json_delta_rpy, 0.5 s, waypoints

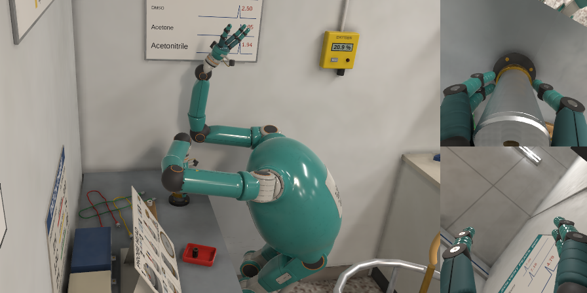R 272 -92 1556, -54 4 84, -33 -93 -17, 126, tips 0 -75 146, 12 74 147, -12 74 147. L 440 60 877, 2 -2 -100, -67 74 -3, 60, tips 0 40 146, 12 -38 147, -12 -37 147. Base. Camera 50 1701 1872, 13 -90 -42, -98 -17 8

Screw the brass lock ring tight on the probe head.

{"right": {"position": {"x": 0.1, "y": -0.1, "z": 0.0}, "thumb": {"thumb_x": 0.0, "thumb_y": 0.1, "thumb_z": 0.0}, "index": {"index_x": 0.0, "index_y": -0.1, "index_z": 0.0}, "middle": {"middle_x": 0.0, "middle_y": -0.1, "middle_z": 0.0}}, "left": {"position": {"x": 0.1, "y": 0.1, "z": 0.0}, "rotation": {"roll": 0.0, "pitch": 0.0, "yaw": 67.4}, "grip": 0.51, "thumb": {"thumb_x": 0.0, "thumb_y": 2.1, "thumb_z": 0.0}, "index": {"index_x": 0.0, "index_y": -0.9, "index_z": 0.1}, "middle": {"middle_x": 0.0, "middle_y": -2.7, "middle_z": 0.0}}}
